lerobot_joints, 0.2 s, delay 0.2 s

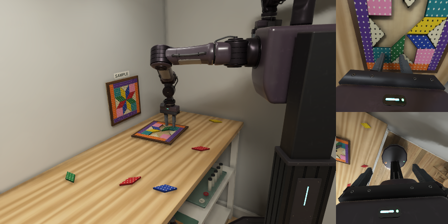R joints 164 11 -109 108 -57 68 -164, 306 28 471, 0 0 -100, 0 -100 0, 110. L joints 85 86 -112 92 -63 -1 69, 364 516 36, 0 0 -100, 46 89 0, 39. Torso joints 763. Base. Camera -807 433 528, 94 8 -33, 7 -100 -4
{"right_j1.pos": 164.5, "right_j2.pos": 11.5, "right_j3.pos": -108.6, "right_j4.pos": 108.3, "right_j5.pos": -56.8, "right_j6.pos": 67.9, "right_j7.pos": -164.1, "right_grip.pos": 100, "left_j1.pos": 84.9, "left_j2.pos": 85.9, "left_j3.pos": -112.2, "left_j4.pos": 91.8, "left_j5.pos": -62.8, "left_j6.pos": -1.2, "left_j7.pos": 68.6, "left_grip.pos": 35, "t1.pos": 763.3, "forward.pos": 0.0, "left.pos": 0.0, "turn_left.pos": 0.0}

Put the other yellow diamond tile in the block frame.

{"right_j1.pos": 164.7, "right_j2.pos": 11.4, "right_j3.pos": -108.7, "right_j4.pos": 108.1, "right_j5.pos": -56.9, "right_j6.pos": 68.1, "right_j7.pos": -164.2, "right_grip.pos": 100, "left_j1.pos": 90.4, "left_j2.pos": 75.4, "left_j3.pos": -115.8, "left_j4.pos": 99.3, "left_j5.pos": -65.1, "left_j6.pos": -3.8, "left_j7.pos": 63.5, "left_grip.pos": 41, "t1.pos": 761.8, "forward.pos": 0.0, "left.pos": 0.0, "turn_left.pos": 0.0}
